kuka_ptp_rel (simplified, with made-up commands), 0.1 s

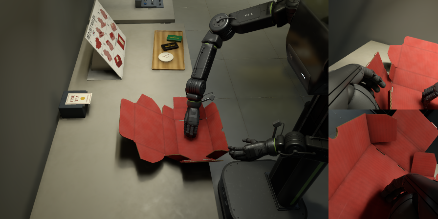R joints 62 28 -106 82 82 -29 -26, 453 -43 18, -1 -9 -100, 20 98 -9, 61, tips 13 3 105, 18 76 105, 3 76 105, -10 76 102, -23 77 91. L joints -44 22 -8 135 1 -26 75, 319 141 137, 40 -69 -60, -87 -50 0, 60, tips 13 -3 104, 17 -75 105, 3 -76 105, -10 -76 102, -24 -77 91. Torso joints 821. Base. Camera 643 766 991, -5 -69 -72, -100 6 1

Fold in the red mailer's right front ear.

R: PTP_REL {A1 0.77, A2 0.46, A3 0.05, A4 1.23, A5 -0.43, A6 -0.56, A7 1.02}
R: GRIP(62.2)
L: PTP_REL {A1 1.03, A2 1.38, A3 -0.59, A4 -0.22, A5 0.34, A6 -0.29, A7 -0.55}
L: GRIP(59.7)
